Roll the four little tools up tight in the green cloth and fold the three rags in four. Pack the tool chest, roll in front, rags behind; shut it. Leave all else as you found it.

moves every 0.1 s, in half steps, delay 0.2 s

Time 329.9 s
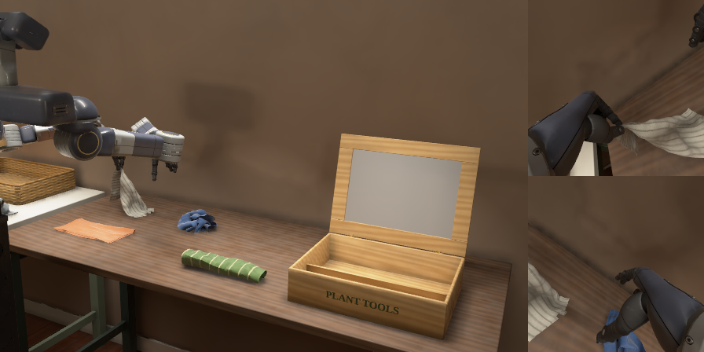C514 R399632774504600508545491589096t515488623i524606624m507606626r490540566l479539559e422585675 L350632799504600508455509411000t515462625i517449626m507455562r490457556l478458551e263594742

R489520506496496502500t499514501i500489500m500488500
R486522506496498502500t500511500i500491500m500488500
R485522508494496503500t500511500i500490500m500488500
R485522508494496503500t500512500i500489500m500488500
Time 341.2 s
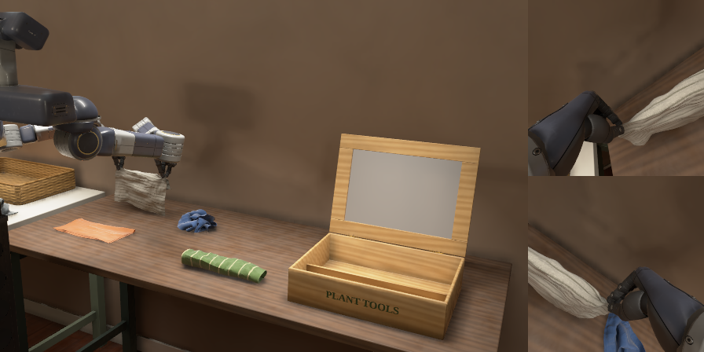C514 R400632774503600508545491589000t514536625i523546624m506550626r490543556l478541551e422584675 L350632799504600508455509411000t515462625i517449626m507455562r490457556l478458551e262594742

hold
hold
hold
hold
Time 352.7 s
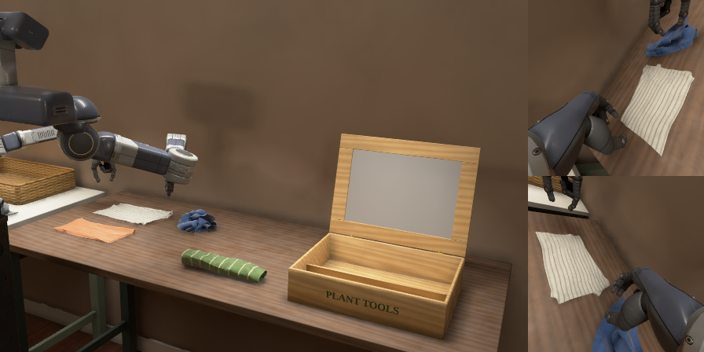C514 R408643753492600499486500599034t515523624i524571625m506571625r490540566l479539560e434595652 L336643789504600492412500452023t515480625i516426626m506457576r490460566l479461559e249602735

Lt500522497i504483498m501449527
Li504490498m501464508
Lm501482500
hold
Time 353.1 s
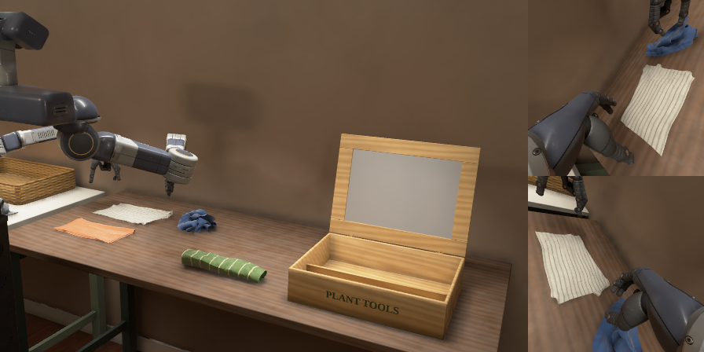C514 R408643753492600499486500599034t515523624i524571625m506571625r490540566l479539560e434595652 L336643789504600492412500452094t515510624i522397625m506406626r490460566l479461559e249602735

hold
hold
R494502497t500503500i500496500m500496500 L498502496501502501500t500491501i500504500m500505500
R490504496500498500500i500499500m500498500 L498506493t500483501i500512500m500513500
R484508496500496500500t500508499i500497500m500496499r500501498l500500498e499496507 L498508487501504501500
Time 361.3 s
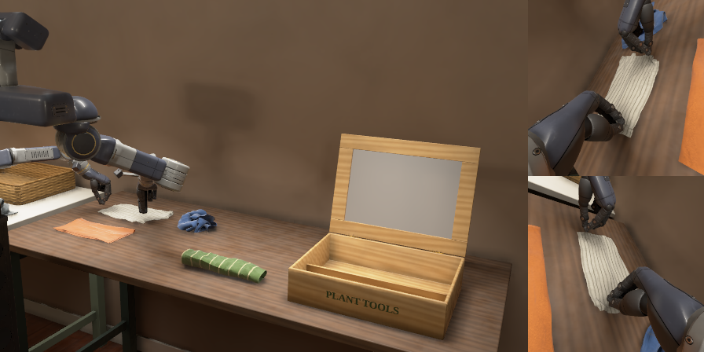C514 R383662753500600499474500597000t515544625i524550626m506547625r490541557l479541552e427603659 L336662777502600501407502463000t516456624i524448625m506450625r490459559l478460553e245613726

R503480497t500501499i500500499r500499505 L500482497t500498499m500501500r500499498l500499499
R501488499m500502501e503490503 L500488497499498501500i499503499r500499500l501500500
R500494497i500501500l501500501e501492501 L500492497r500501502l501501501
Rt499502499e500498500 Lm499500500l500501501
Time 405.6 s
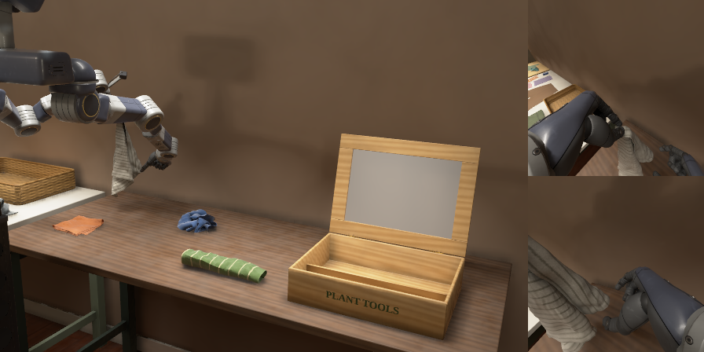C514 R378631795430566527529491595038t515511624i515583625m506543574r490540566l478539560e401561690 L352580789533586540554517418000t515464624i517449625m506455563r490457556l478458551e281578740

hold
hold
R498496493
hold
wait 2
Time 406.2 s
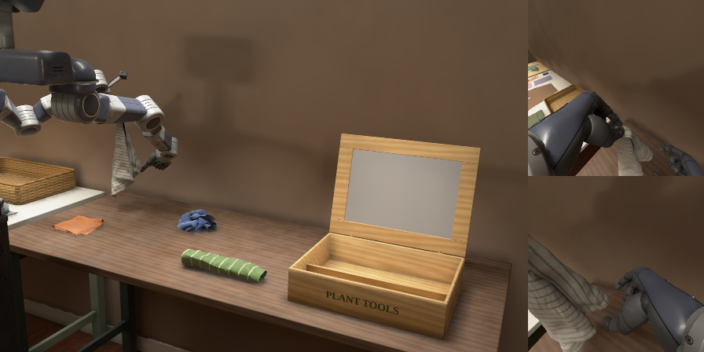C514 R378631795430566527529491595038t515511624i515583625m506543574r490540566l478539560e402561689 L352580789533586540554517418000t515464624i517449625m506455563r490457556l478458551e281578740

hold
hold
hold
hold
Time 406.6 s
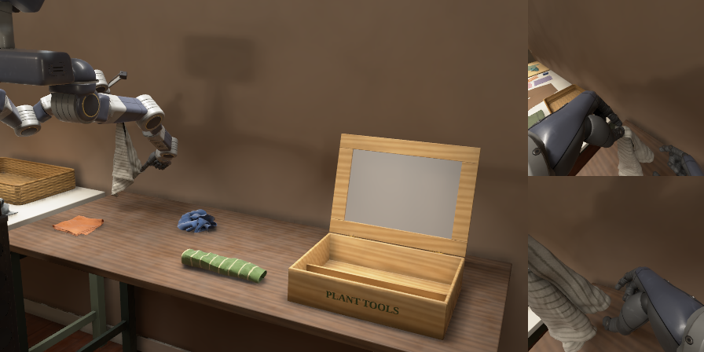C514 R378631795430566527529491595038t515511624i515583625m506543574r490540566l478539560e402561689 L352580789533586540554517418000t515464624i517449625m506455563r490457556l478458551e281578740

hold
hold
hold
hold
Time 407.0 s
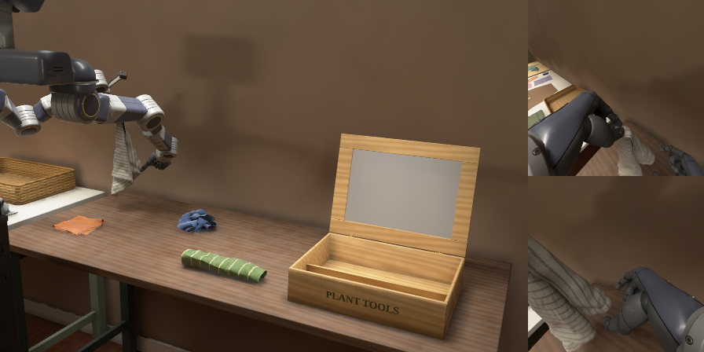C514 R378631795430566527529491595038t515511624i515583625m506543574r490540566l478539560e402561689 L352580789533586540554517418000t515464624i517449625m506455563r490457556l478458551e281578740

hold
R494498497
R490498499500498500500
R486496500
R483496503e486514503
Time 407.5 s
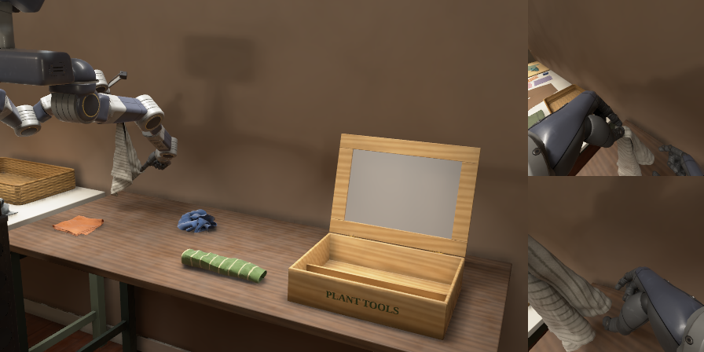C514 R378631795430566527529491595038t515511624i515583625m506543574r490540566l478539560e402561689 L352580788533586540554517418000t515464624i517449625m506455563r490457556l478458551e281578740

R482494505500498500500e483518503
R480496503e479516505
R479494505499498501500e473514505
R480496503499498501500e473516505
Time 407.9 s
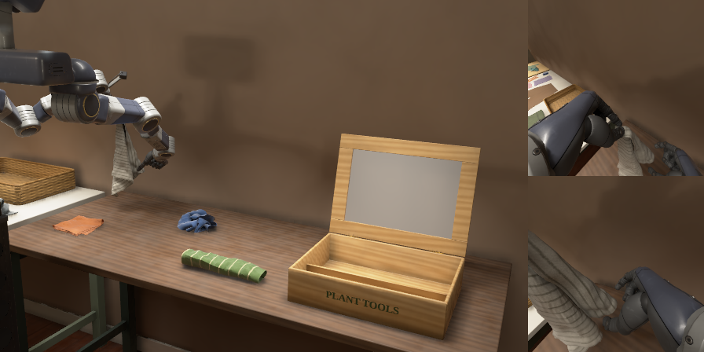C514 R374630797430566526527491596038t515511624i515583625m506543574r490540566l478539560e399562690 L352580789533586540554517418000t515464624i517449625m506455563r490457556l478458551e281578740

R479496502500496500500e473518505
R480496503e472520504
R480494503500498500500e472520504
R483494501e475516504
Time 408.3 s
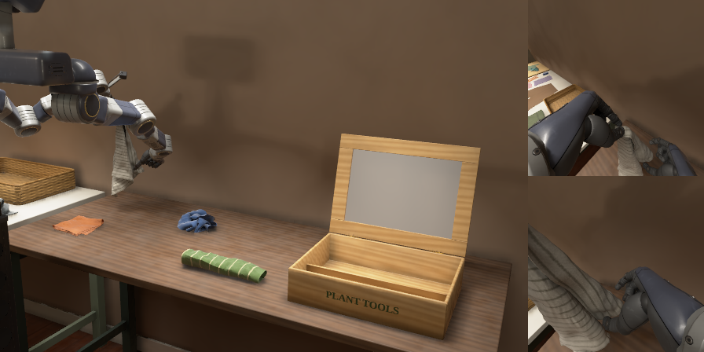C514 R370630799429566524525492597038t515511624i515583625m506543574r490540566l478539560e395565692 L352580789533586540554517418000t515464624i517449625m506455563r490457556l478458551e281578740

R487496499e479516502
R493496496500500500500e484514502
Re492512500
hold
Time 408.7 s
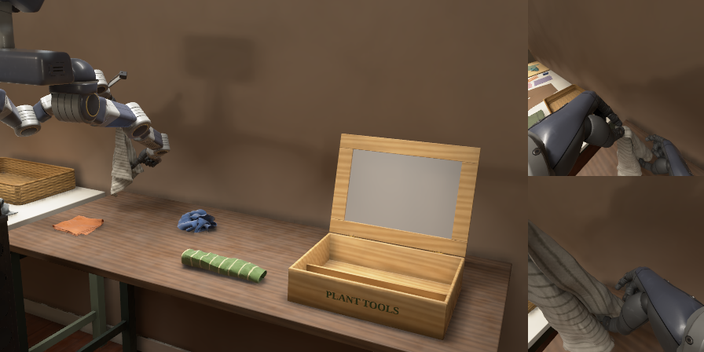C514 R367630800429566523524492597038t515511624i515583625m506543574r490540566l478539560e390567692 L352580789533586540554517418000t515464624i517449625m506455563r490457556l478458551e281578740

hold
R500496494500500500500
hold
R498496493
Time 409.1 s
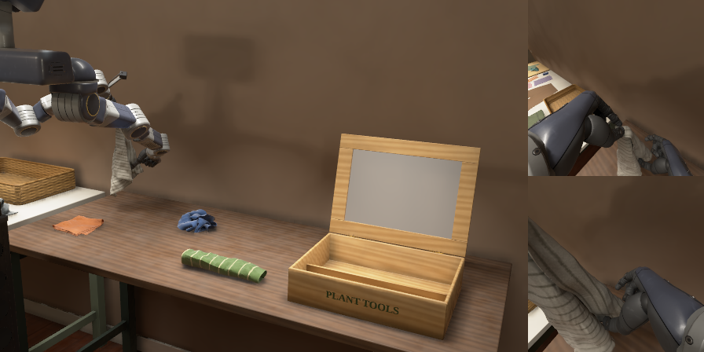C514 R367630800429566523524493597038t515511624i515583625m506543574r490540566l478539560e390568692 L352580789533586540554517418000t515464624i517449625m506455563r490457556l478458551e281577740

hold
hold
hold
hold
hold
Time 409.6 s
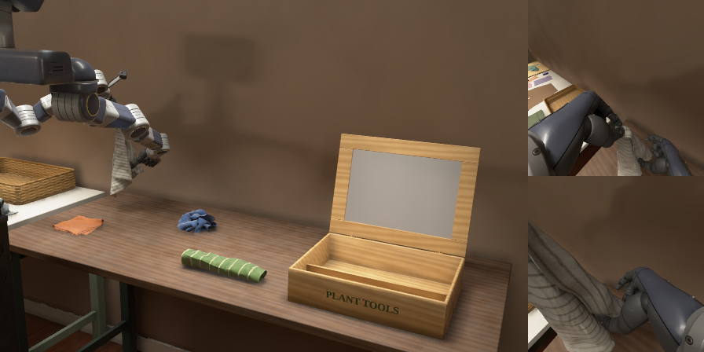C514 R367630800429566523524493597038t515511624i515583625m506543574r490540566l478539560e389568692 L352580789533586540554517418000t515464624i517449625m506455563r490457556l478458551e281577740

hold
hold
hold
R500496492t501506500i500495500
R498496490
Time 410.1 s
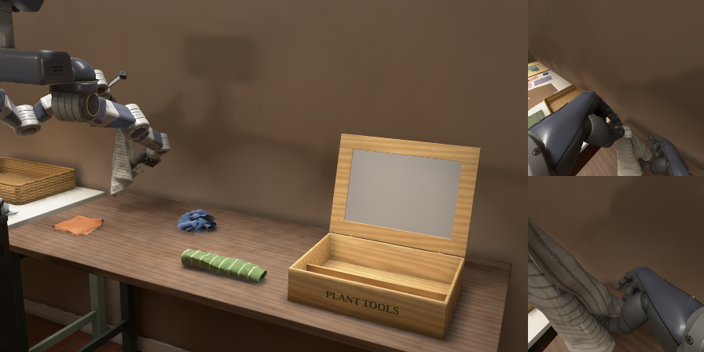C514 R367630800429566523524493597038t515511624i515583625m506543574r490540566l478539560e389568692 L352580789533586540554517418000t515464624i517449625m506455563r490457556l478458551e281577740

R498496490500500500500t500506500i500495500
R498496490t500504500i500495500
Rt500503500i500495500
R498496493t500503500i500495500e506506497
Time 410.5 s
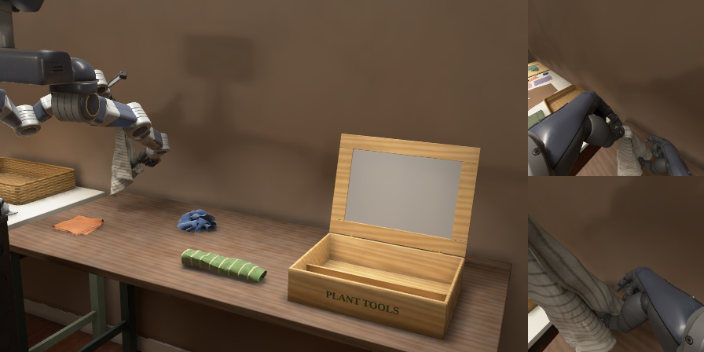C514 R367630800429566523524493597030t515516624i515578625m506543574r490540566l478539560e391567692 L352580789533586540554517418000t515464624i517449625m506455563r490457556l478458551e281577740

R497498492t500503500i500495500
R498496490t500504500i500495500
Ri500495500
Rt500504500i500495500
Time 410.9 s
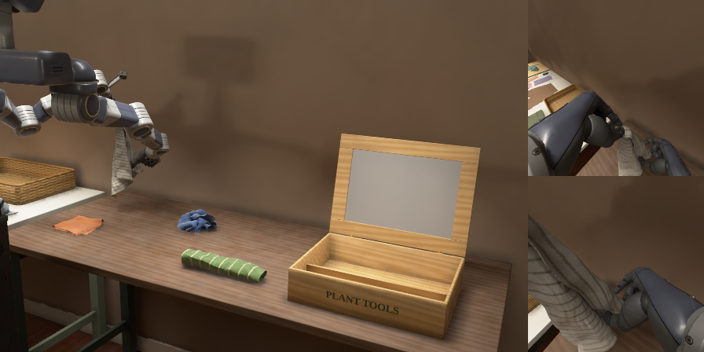C514 R366630799429566523524493597024t515520624i515573625m506543574r490540566l478539560e393567691 L352580789533586540554517418000t515464624i517449625m506455563r490457556l478458551e281578740

R498498493t500504500i500495500
R497498492i500495500
Rt500504500i500495500
R500496492t500504500i500495500
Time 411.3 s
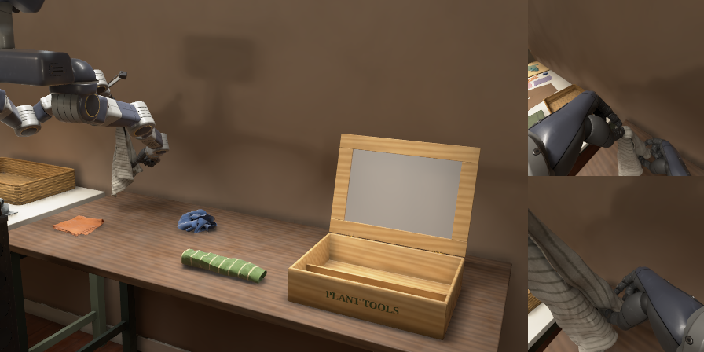C514 R366629799429566522524493597016t515524624i515567625m506543574r490540566l478539560e394566691 L352580789533586540554517418000t515464624i517449625m506455563r490457556l478458551e281578740

Ri500495500
R498498493t499504500i500495500
Rt500504500i501494500
Rt500504500i501494500
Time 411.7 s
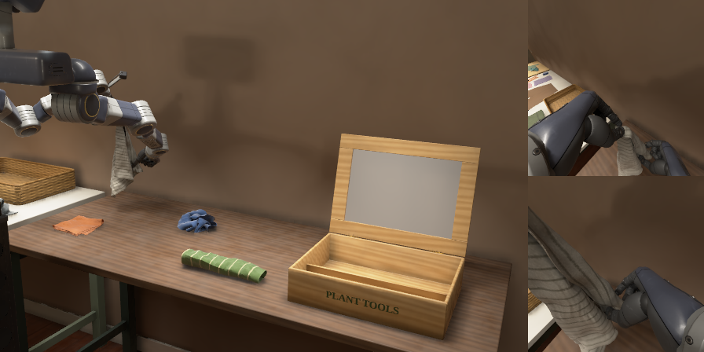C514 R366629798429566522524493597010t515528624i516561626m506543574r490540566l478539560e396565691 L352580789533586540554517418000t515464624i517449625m506455563r490457556l478458551e281578740

Rt500504500i501494500
R500496494t500504500i501494499
Rt500504500i501494498
Rt500504500i501495498
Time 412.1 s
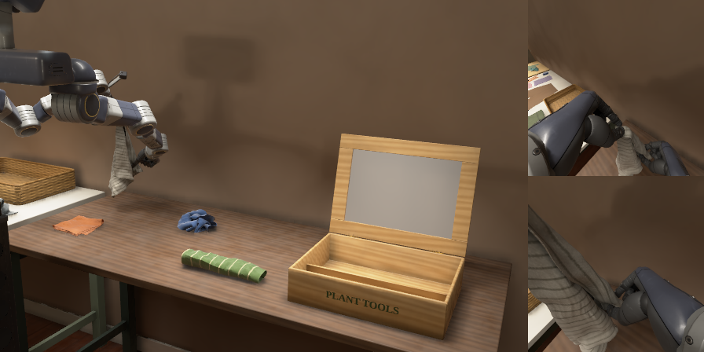C514 R366629798429566522524493597001t515533624i516554626m506543574r490540566l478539560e396565691 L352580789533586540554517418000t515464624i517449625m506455563r490457556l478458551e281578740

Rt500505500i500497499
Rt500506500i500498500
Rt500507500
Rt500508499i501496499
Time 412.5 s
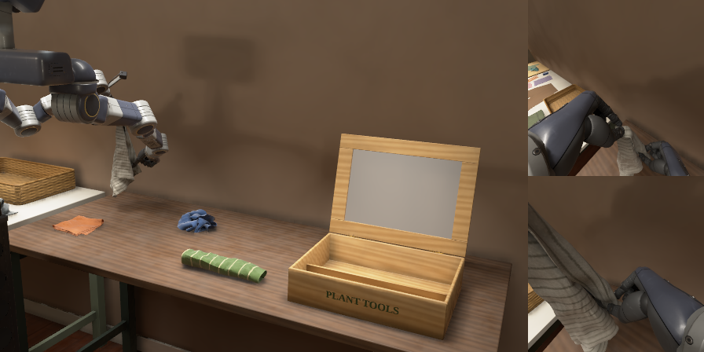C514 R366629798429566522524493597000t515535625i517551625m506543574r490540566l478539560e396565691 L352580789533586540554517418000t515464624i517449625m506455563r490457556l478458551e281578740

Rt500510499
Rt501508497
Rt501515495i501488496m500500498r500500498l500501498
Rt502521492i503480492m500500497r500500497l501500497
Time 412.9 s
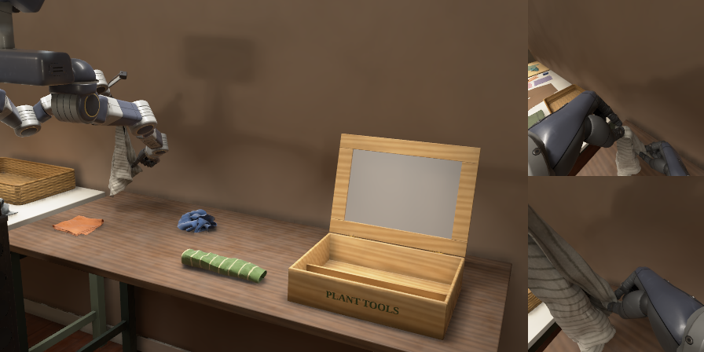C514 R366629798429566522524493597000t515537626i517553626m506543574r490540566l478539560e396565691 L352580789533586540554517418000t515464624i517449625m506455563r490457556l478458551e281578740

Rt503523491i504480491m500500497l501501497
R503496494m500500497r500500497l501501497 L499498499501502501500
R507492493500502497500m500500497r500500497 L499500501501506501500
R512488490501502493500m500500497l500500498 L499500507501510501500
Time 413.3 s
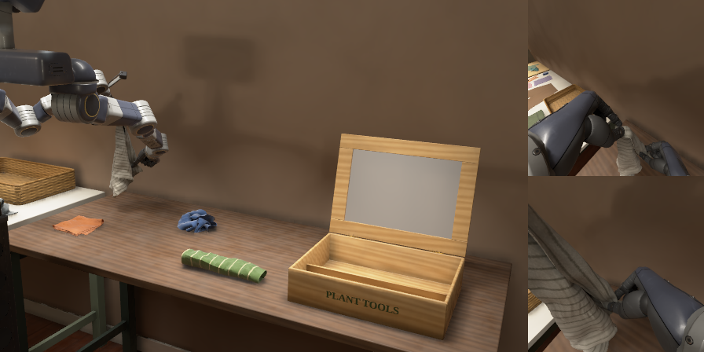C514 R366629798429566522524493597000t515538626i516552626m506544572r490540563l479539557e396565691 L352580789533586540554517418000t515464624i517449625m506455563r490457556l478458551e281578740

R519484488503504491500t502522492m500500497r500500497l500500498 L499502510502514504500
R522480488503506491500m500500497l500500498 L498502511502516504500
R525478488503506491500m500500497r500501497l500501498 L496504513502518504500
R526478486501504490500m500500497l500501498 L496504516502518504500
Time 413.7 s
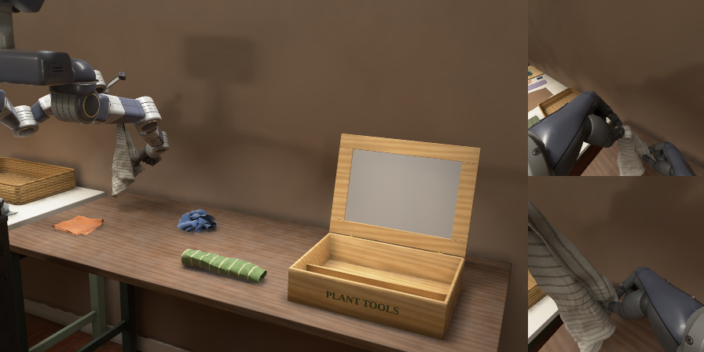C514 R368628797431569524525492597000t515538625i516553626m506544569r490540561l479540555e401561690 L352580790534586538549519415000t515464624i517449625m506455563r490457556l478458551e279578740

R526478486502504489500m500500497 L496502516503520506500
R527478489502504489500m500501498r499501499l500501499 L498502514503520506500
R525480488503506491500l500501499 L498504514503520506500
R525478488503506491500m500501499 L498506514502518504500e477496501
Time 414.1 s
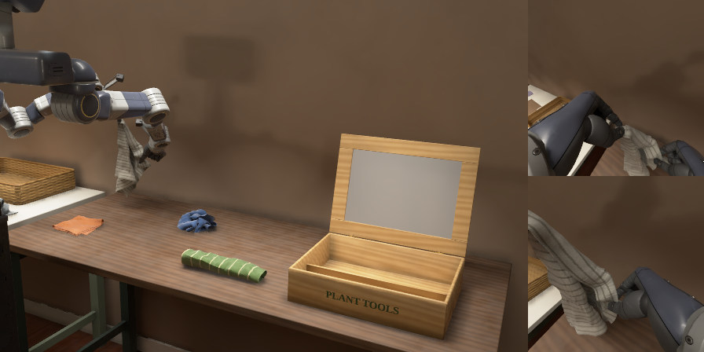C514 R375623795438574528528488595000t515538625i516553626m506544564r490541557l478541552e408554687 L352581794536587534534522409000t515464624i517449625m506455563r490457556l478458551e274579739

R528478488502504489500r500501499 L496506516502518504500
R527478489502504489500 L498504517503520506500
R527478489502506489500r500501499 L501508517503520506500
R524478489502506489500 L499510516504518504500
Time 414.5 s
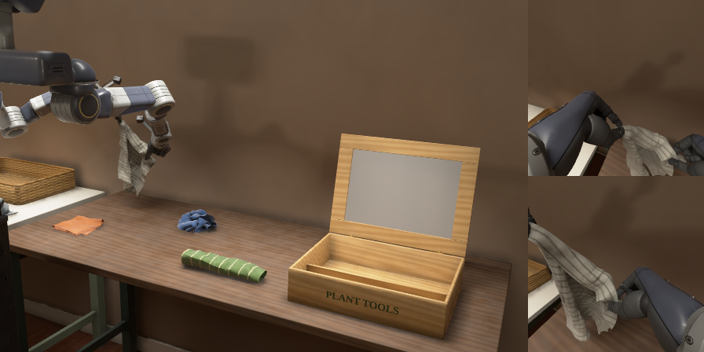C514 R381619793445578532531484594000t515538625i516553626m506545563r490542556l478542551e412547685 L351583798537588530520524405000t515464624i517449625m506455563r490457556l478458551e268579739

R524478489503506491500 L500512514504518504500
R525478491501506490500 L502514516504518504500
R524478492502506489500 L505514515506518505500
R521478492502506486500 L505516515506520505500
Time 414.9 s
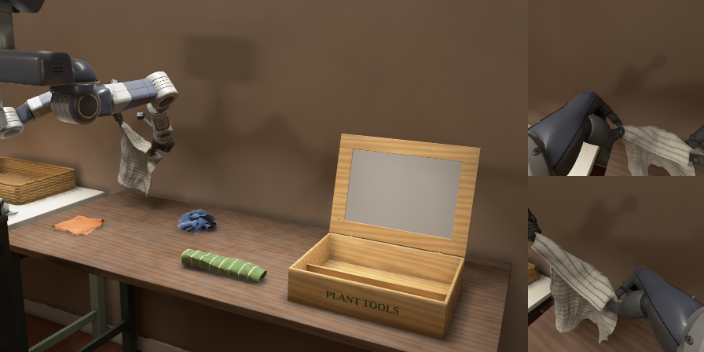C514 R386615792452581535533480592000t515538625i516553626m506545563r490543556l478542551e415541683 L352585801538588527507527404000t515464624i517449625m506455563r490457556l478458551e265579738

R522476494502508486500 L503518517506520505500
R521474495502510486500 L503520517506518505500
R518476495501510484500 L505520515506518505500e493494502
R518476495501508484500 L505518515506518505500
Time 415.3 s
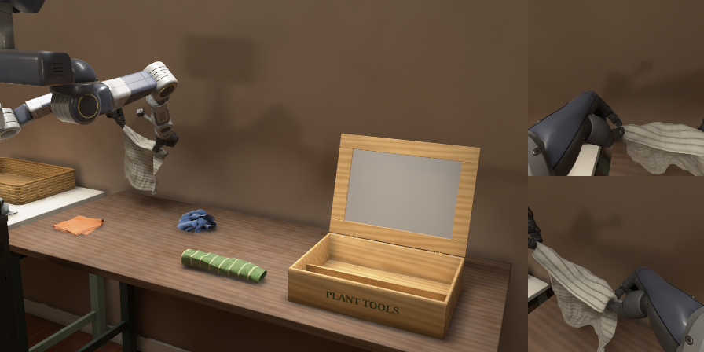C514 R392610791463585539536475590000t515538625i516553626m506545563r490543556l478542551e414533682 L353589806538589525490531405000t515464624i517449625m506455563r490457556l478458551e262580738

R520474497501508484500e478470506 L503518517506518505500
R518476498501510484500e483478503 L503518517506518505500
R520476497501510484500e487482502 L505518515507518507500
R518478495502508486500 L506518514506518505500
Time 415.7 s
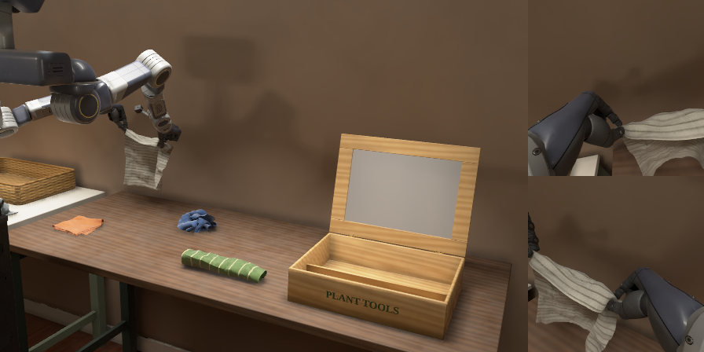C514 R397605791476588541539470587000t515538625i516553626m506545563r490543556l478542551e409524683 L354594810537590523476534409000t515464624i517449625m506455563r490457556l478458551e261579738

R517480497502508486500 L505514513504516504500
R513484495501506490500e492494503 L505510510506512503500
R507488496501504493500 L503508506504508501500
R507492496 L501506501501506501500
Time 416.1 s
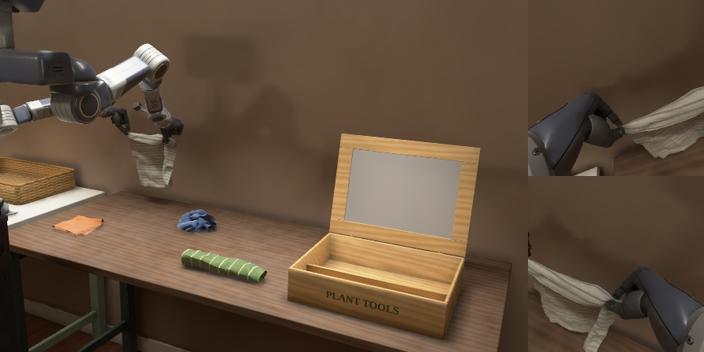C514 R402601791489589544541464584000t515538625i516553626m506545563r490543556l478542551e407520683 L355598814536590522462536415000t515464624i517449625m506455563r490457556l478458551e261577738

R503494497500502497500
hold
R501498496500500500500
R501500496
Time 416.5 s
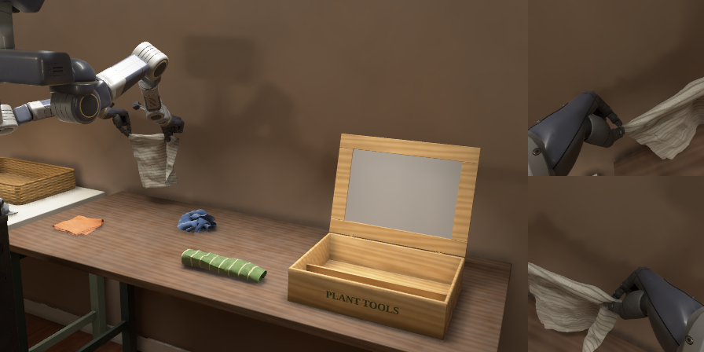C514 R403599791493590544542463583000t514538625i516553626m506545563r490543556l478542551e407519683 L355599815536590522458537417000t515464624i517449625m506455563r490457556l478458551e261577739

L500498497
hold
hold
R500500497
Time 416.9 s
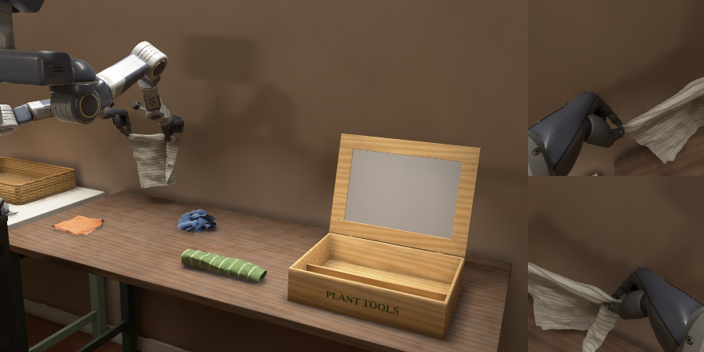C514 R403599791493590544542463583000t514538625i516553626m506545563r490543556l478542551e406519683 L355599815537590522458537417000t515464624i517449625m506455563r490457556l478458551e261577739

R500502497
hold
hold
hold
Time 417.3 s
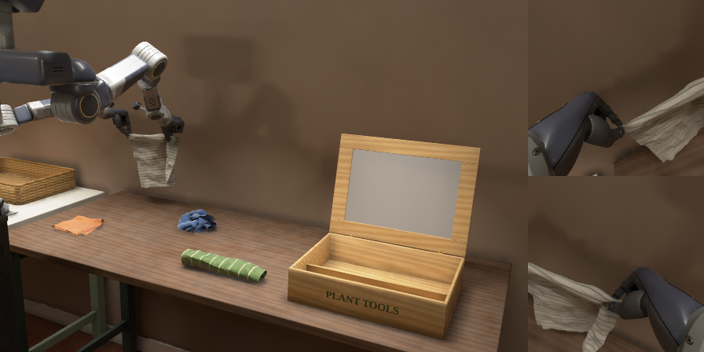C514 R403600791493590544542463583000t514538625i516553626m506545563r490543556l478542551e406519683 L355599815537590522458537417000t515464624i517449625m506455563r490457556l478458551e261577739

hold
hold
hold
R500498497
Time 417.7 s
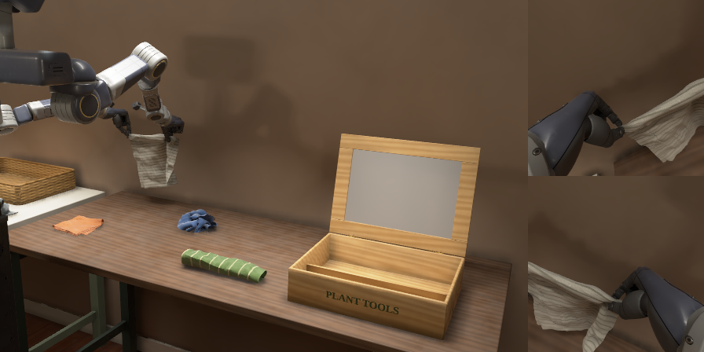C514 R403600791493590544542463583000t514538625i516553626m506545563r490543556l478542551e407519683 L355599815537590522458537417000t515464624i517449625m506455563r490457556l478458551e261577739

hold
hold
R501498496
hold
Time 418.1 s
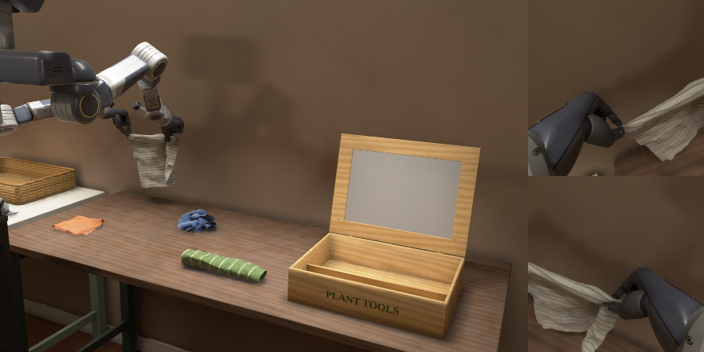C514 R403600791493590544542463583000t514538625i516553626m506545563r490543556l478542551e406519683 L355599815537590522458537417000t515464624i517449625m506455563r490457556l478458551e261577739

hold
hold
hold
hold
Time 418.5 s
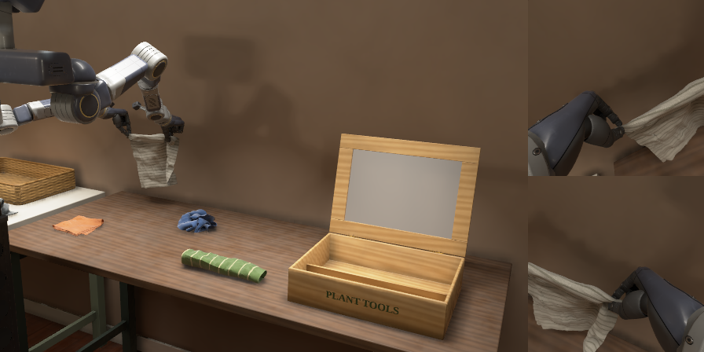C514 R403600791493590544542463583000t514538625i516553626m506545563r490543556l478542551e406519683 L355599815537590522458537417000t515464624i517449625m506455563r490457556l478458551e261577739

hold
hold
hold
hold
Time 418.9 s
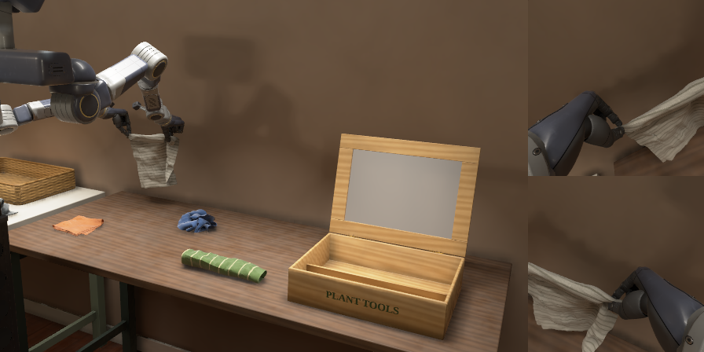C514 R403600791493590544542463583000t514538625i516553626m506545563r490543556l478542551e406519683 L355599815537590522458537417000t515464624i517449625m506455563r490457556l478458551e261577739

hold
hold
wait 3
R500496497e500508500 L500496497e503500506
Re498512496 Le503506508
